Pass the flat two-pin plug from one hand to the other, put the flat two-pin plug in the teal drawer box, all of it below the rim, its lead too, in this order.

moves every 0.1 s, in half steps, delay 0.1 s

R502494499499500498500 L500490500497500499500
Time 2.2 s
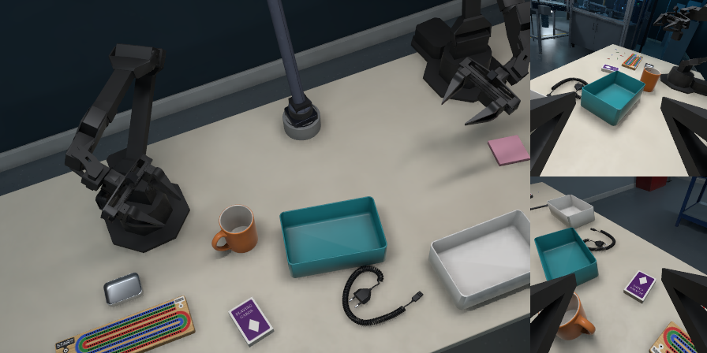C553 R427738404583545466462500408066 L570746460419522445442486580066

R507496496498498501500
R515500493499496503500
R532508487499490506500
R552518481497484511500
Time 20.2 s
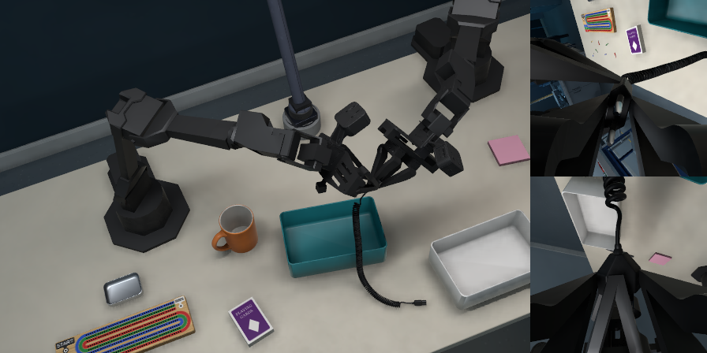C553 R524730408569572512464520591031 L522732406431557456565576495015

hold
R501482506498498497529
hold
hold
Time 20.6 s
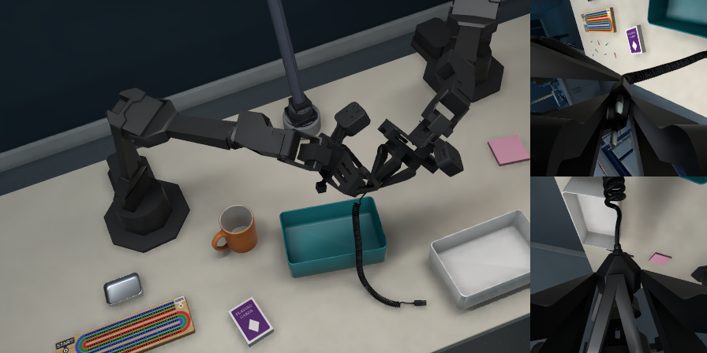C553 R524730408569572512464520591038 L522732406431557456565576496013

hold
hold
hold
R501480502
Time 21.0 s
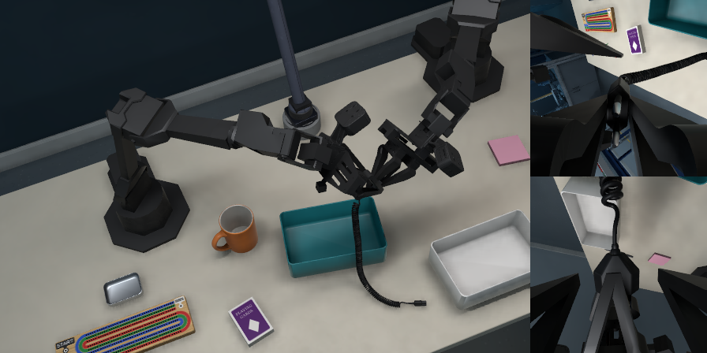C553 R524730408569572512464520591060 L522732406431557456565576497013

R494470501
R481454500497500492500 L495474503
R462436496496500493500 L497460507493498504500
R440416491492498491506 L497440511488498507500
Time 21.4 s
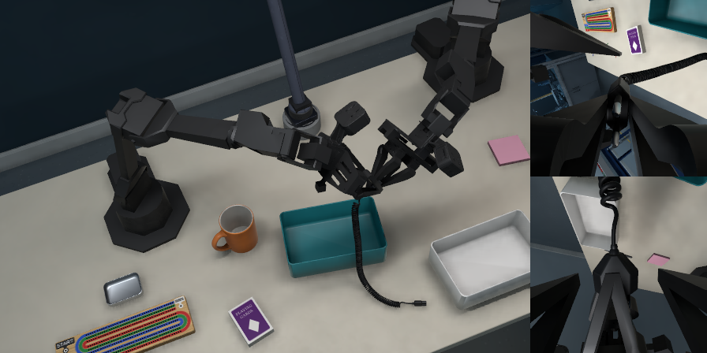C553 R524730408568572512463519591060 L522732406431557456565576497013

R412408484486494492500 L500404519481494512500
R391416474479488497500 L504362528472490515500
R377442462471482502500 L506316539462486522500
R371464453462478507500 L510286546456484523500
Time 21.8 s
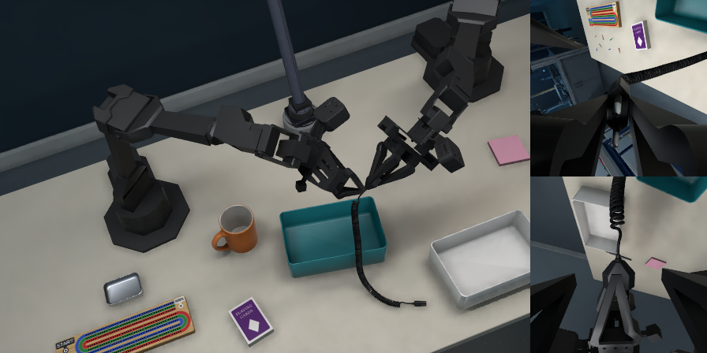C553 R513724404567574510459525588066 L522727406431553451562578496013

R367476446459476509500 L513280546452484525500
R366480445457474510500 L515284547452482525500
R366482445455474512500 L517286546453482527500
R366484445455474512500 L518288548453482527500
